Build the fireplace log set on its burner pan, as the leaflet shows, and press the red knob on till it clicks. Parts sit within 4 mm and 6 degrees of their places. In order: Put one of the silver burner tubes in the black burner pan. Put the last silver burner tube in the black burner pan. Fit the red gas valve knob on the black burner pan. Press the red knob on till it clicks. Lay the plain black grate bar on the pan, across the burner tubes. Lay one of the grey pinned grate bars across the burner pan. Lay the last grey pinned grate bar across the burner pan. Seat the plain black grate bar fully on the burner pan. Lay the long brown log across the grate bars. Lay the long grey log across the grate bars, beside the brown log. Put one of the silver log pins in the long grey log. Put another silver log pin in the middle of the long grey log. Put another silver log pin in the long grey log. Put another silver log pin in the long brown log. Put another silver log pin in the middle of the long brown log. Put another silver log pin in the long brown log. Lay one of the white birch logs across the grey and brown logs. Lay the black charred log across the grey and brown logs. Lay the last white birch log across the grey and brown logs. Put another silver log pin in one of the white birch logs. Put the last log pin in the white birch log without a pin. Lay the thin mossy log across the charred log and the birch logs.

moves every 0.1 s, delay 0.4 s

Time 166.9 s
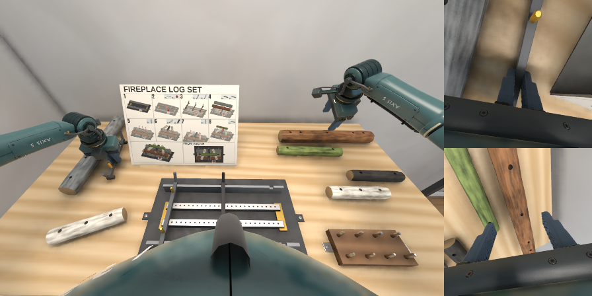C545 R601596380518592535501465594072e609550289 L393629357497599517599500515011e377552278 E502546

hold
L500493499
L500480498
L501472496
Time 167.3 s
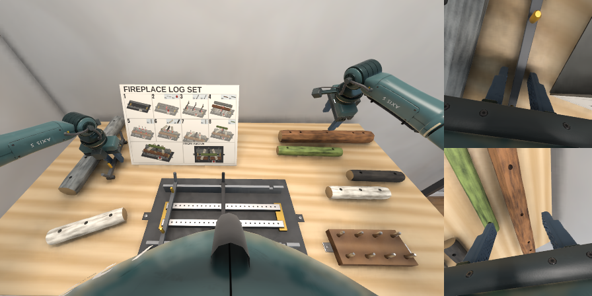C545 R601596380518592535501465594072e609550289 L393629357497599517599500515031e377552278 E502546

L503472493500501500500
L503480492
hold
L500498499
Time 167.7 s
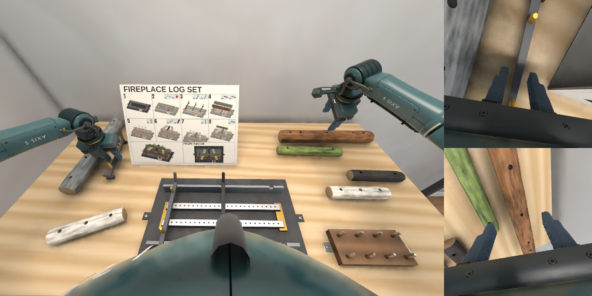C545 R601596380518592535501465594072e609550288 L393623356497598517599500515031e376550277 E502546

L500500500
hold
L500507503
L498520508500499500500
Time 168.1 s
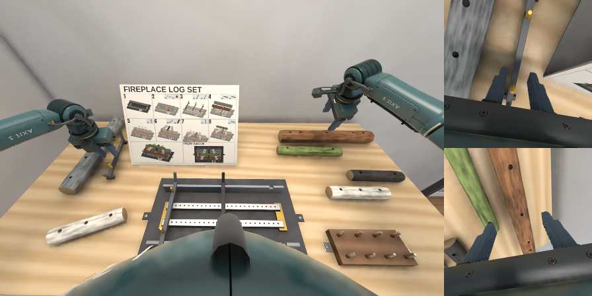C545 R601596380518592535501465594072e609550289 L394617354497598517599500514031e374547274 E502546

L497528508e508508512
L499528505e507507510
L500520502
L500510500
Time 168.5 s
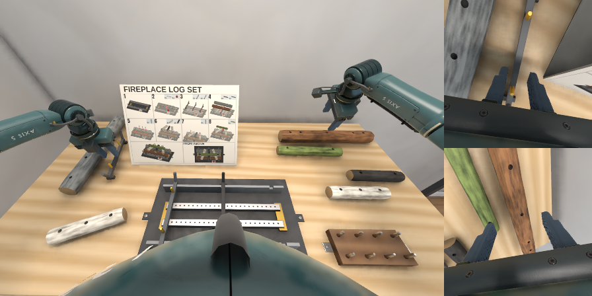C545 R601595380518592535501465593072e609550289 L393618355498599517599500515031e374548274 E502546

hold
hold
L500499500500500500468
hold
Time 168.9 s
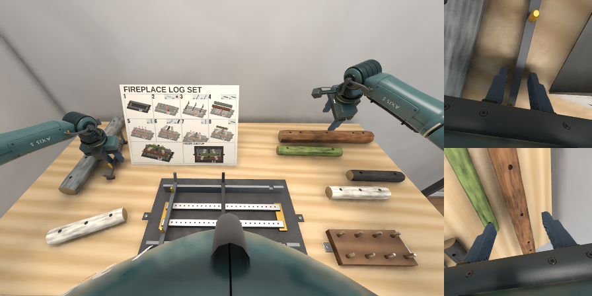C545 R601596380518592535501465594072e609550288 L393629356497599517599500515031e377551278 E502546

hold
hold
hold
hold
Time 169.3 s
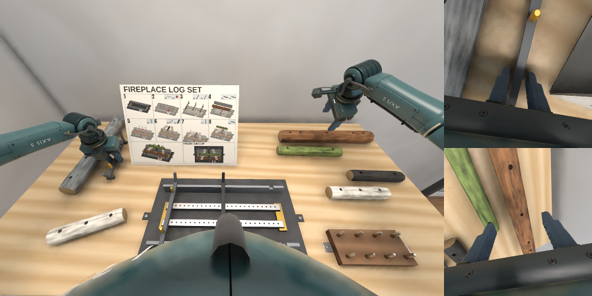C545 R601596380518592535501465594072e609550288 L393629356497599517599500515021e377551278 E502546

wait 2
L501485500501499500500
L503469497501496501500
L511456489505487502500
L521453478508479503500
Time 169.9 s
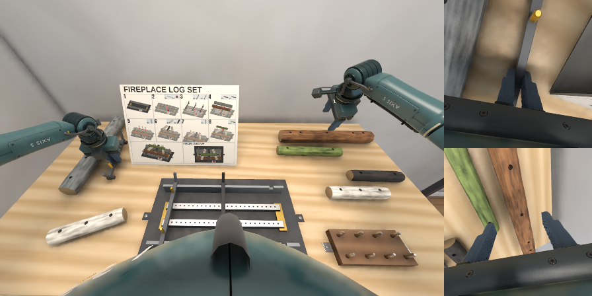C545 R601596380518592535501465594072e609550288 L393629356497599517599500515011e377551278 E502546

L530457470509476502500
L538464467508479500500
L545471466506486499500
L549476466503493498500
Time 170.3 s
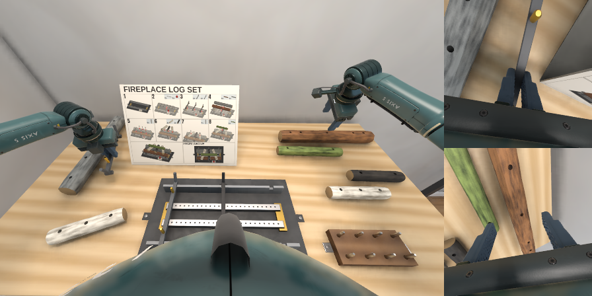C545 R601596380518592535501465594072e609550288 L396616353493598521596501528011e375547274 E502546

L553481466500499497500
L555485467498504496500e508497516
L558488469497509496500e511498522
L559491470497513497500e516502528
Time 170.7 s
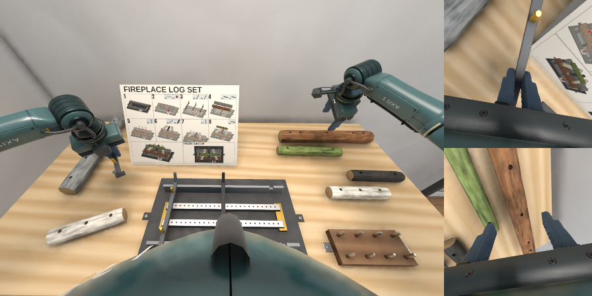C545 R601596380518592535501465594072e609550288 L413601339486595528585497552011e371543268 E502546

L561494472497516499500e522504536
L561497475498519502500e532503544
L561500479498524505500e543503549
L562502482498527508500e553504551
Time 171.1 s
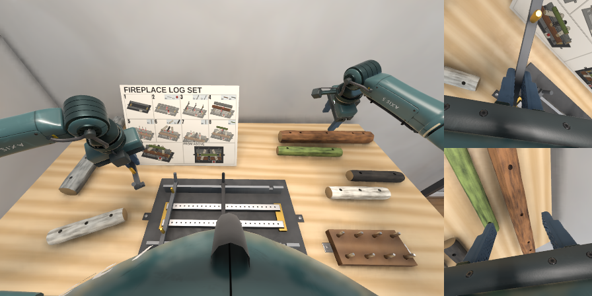C545 R601596380518592535501465594072e609550289 L436595325493596527589494546011e373543273 E502546

L562506486498530511500e566502550
L562509490499531513500e572501544
L562511491499526511500e574504534
L562511489498519507500e572506523
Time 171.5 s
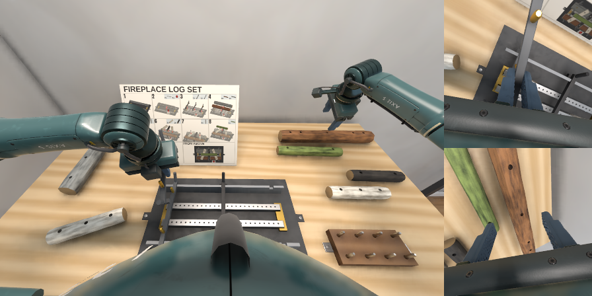C545 R601595380518592535501465594072e609550288 L462594315496597525599500516011e387544291 E502546

L562513487498511503500e568509514
L561513486498504499500e564510506
L561514485498496496500
L562515484498490493500
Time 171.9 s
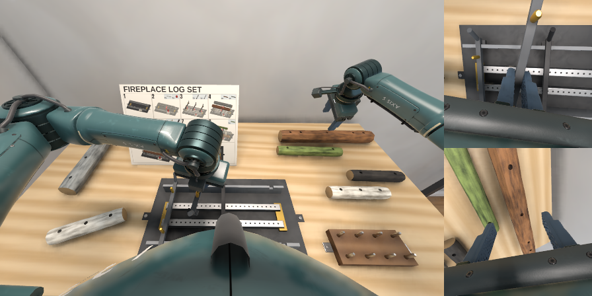C545 R601596380518592535501465594072e609550288 L488599311490596525596516476011e416545310 E502546

L561515483497484490500
L559514483497482489500
L547511487498484491500
L533507490498488494500
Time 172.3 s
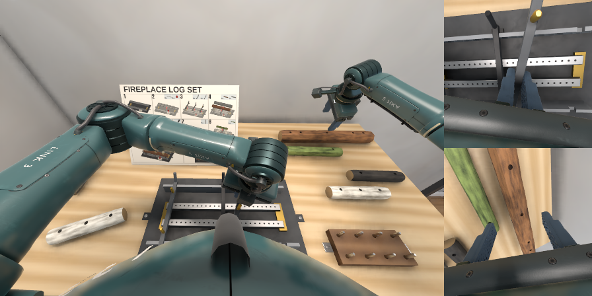C545 R601596380518592535501465594072e609550288 L515605305491597522595515474011e444550314 E502546

L517503496499494496500
L506501499
L500500501500499499500
hold
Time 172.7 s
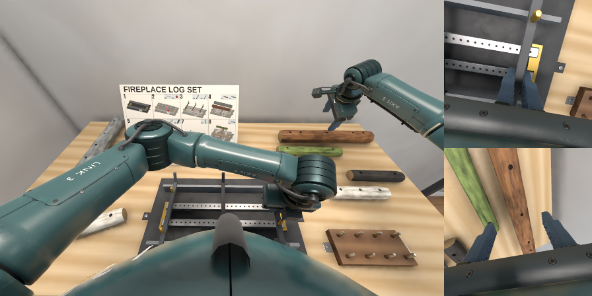C545 R601596380518592535501465594072e609550288 L537611298498598518600503496011e464557309 E502546

L500499500500500499500
L500504500498500496500
L500510501496499492500
L500512501497499490500
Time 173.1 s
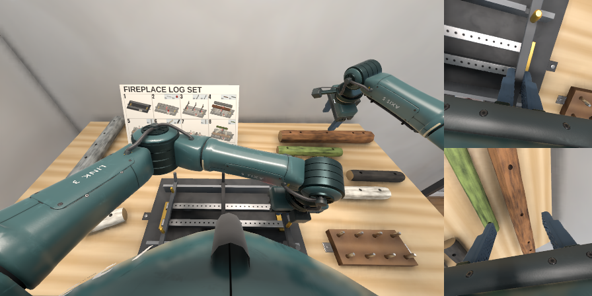C545 R601596380518592535501465594072e609550288 L540612298500599517600500499011e467558307 E502546

L501510500499499491500
L501506498500500492500
L500503496501500493500
L500505497502500495500
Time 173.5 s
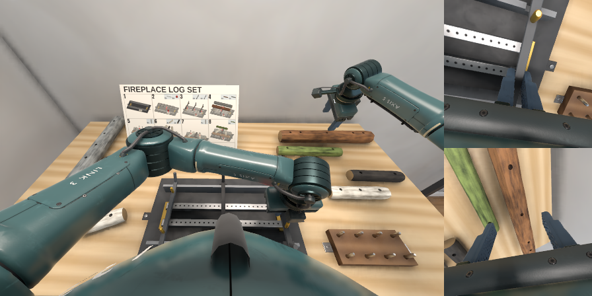C545 R601596380518592535501465594072e609550288 L540615298508599513600492500011e463561308 E502546

L500508499503500497500
L500508501503500498500
L500507502
L497504501501499501500
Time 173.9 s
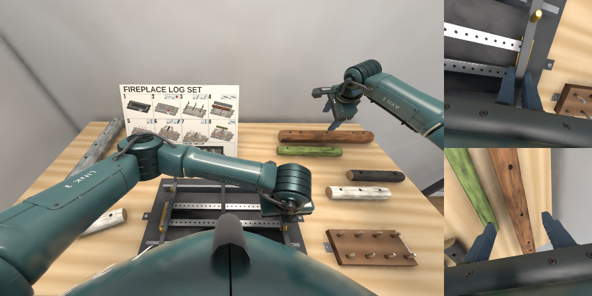C545 R601596380518592535501465594072e609550288 L540617297519597514598481500011e457565308 E502546

L495502501500499503500
L496502501500500507500
L497503501500499512500
L498504501500499514500
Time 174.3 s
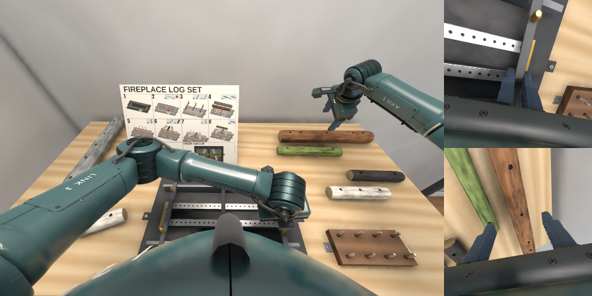C545 R601596380518592535501465594072e609550289 L540621297522596516598478500011e456567307 E502546

L498504501500499513500
hold
L499500501
L499499501501500501500
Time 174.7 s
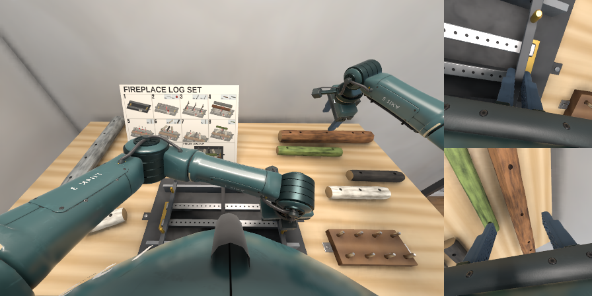C545 R601596380518592535501465594072e609550289 L539622297510598516600490500011e460566307 E502546

hold
hold
L499500501501500500514
hold
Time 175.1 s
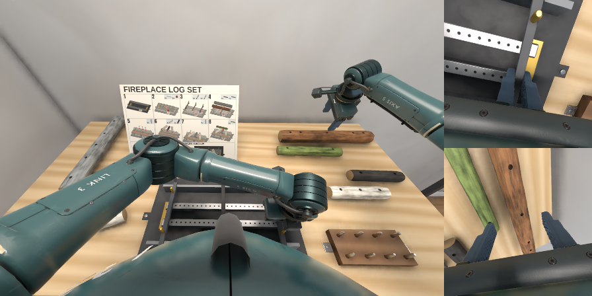C545 R601596380518592535501465594072e609550289 L539623297501599516600499500011e465565306 E502546

L500500500500500500500
hold
L500498499
L499487499
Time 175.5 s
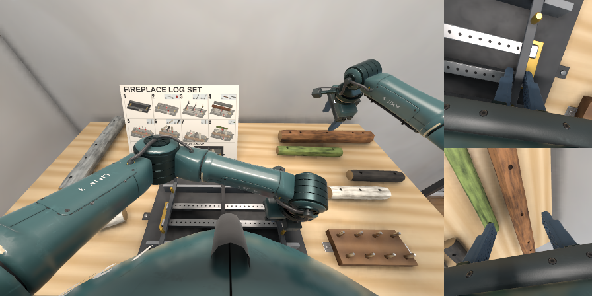C545 R601596380518592535501465594072e609550288 L539623297501599516600499500021e466564306 E502546

L495476499499500500504
L479477497497500500500
L460485494495500500500
L448492492494499500500
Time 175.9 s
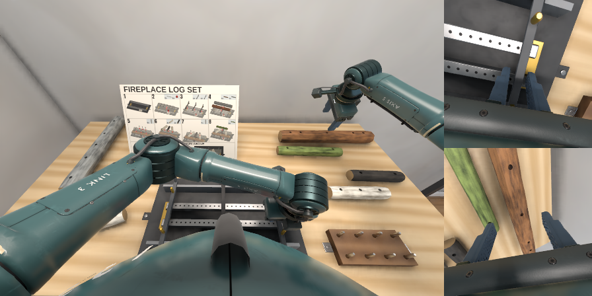C545 R601596380518592535501465594072e609550288 L539622297501599516600499500025e466564306 E502546

L445497491493500500500
L444501490493500501500
L446502491493500501500
L458502492494500501500
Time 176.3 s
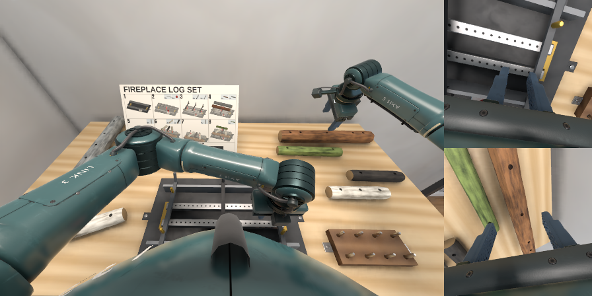C545 R601596380518592535501465594072e609550288 L527614295501599512600499500029e457562309 E502546

L471502494495500501500
L485501497
L495501499
hold
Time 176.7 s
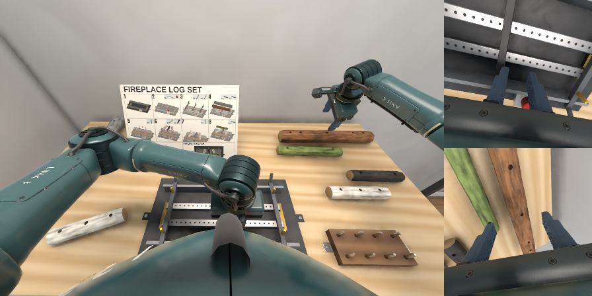C545 R601596380518592535501465594072e610550288 L505613292501600502600499500029e434563310 E502546

hold
L500508501498500500500
L500515501496500500500
L501517501496500500500
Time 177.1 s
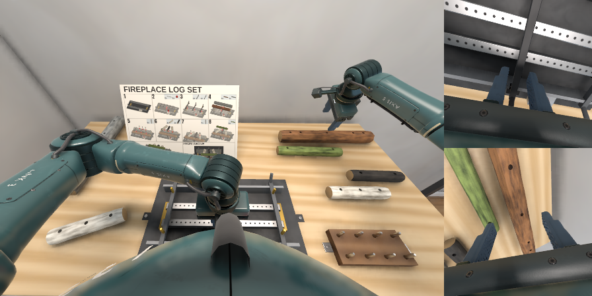C545 R601596380518592535501465594072e609550288 L499614290500600499600500500029e426563308 E502546

L501515501497500500500
L501509500
hold
L500500500
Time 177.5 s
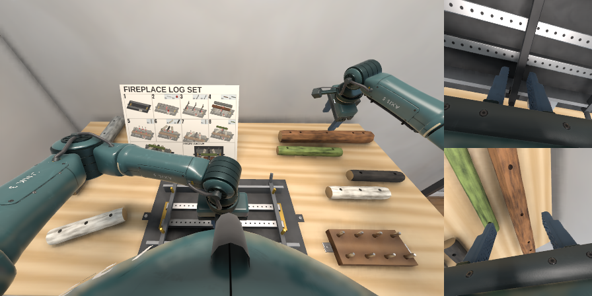C545 R601596380518592535501465594072e609550288 L499618291500600495600500500029e425565308 E502546

L500500500500500500470
hold
hold
hold
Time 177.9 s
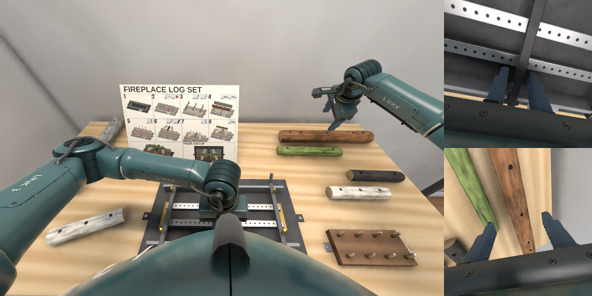C545 R601596380518592535501465594072e609550289 L500621291500600493600500500029e425567307 E502546

hold
hold
hold
L499499500
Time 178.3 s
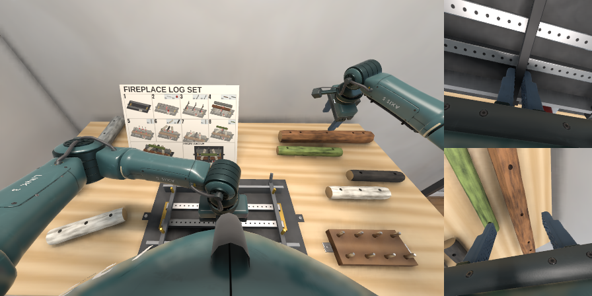C545 R601596380518592535501465594072e609550289 L500621291500600493600500500011e425567307 E502546

L498499500
L499501500502500500500
L499503500503500500500
L500504500504500500500
L500504500504500500500
hold
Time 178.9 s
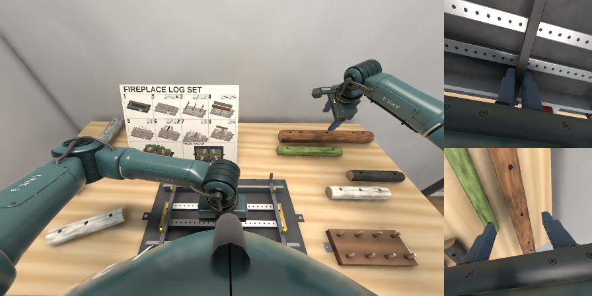C545 R601596380518592535501465594072e609550288 L499621291500600493600500499011e425567307 E502546

hold
hold
L500500500500499500514
hold
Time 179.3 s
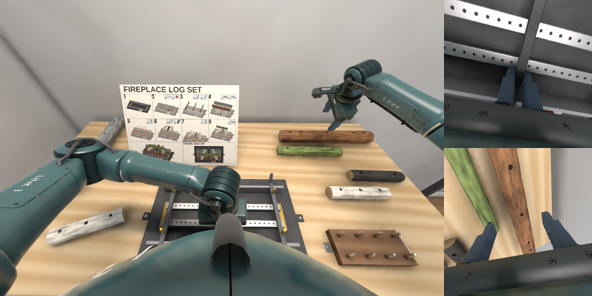C545 R601596380518592535501465594072e609550288 L499623291500600499600500499011e425568307 E502546

hold
hold
R502506502 L499492500
R507517505 L499478501
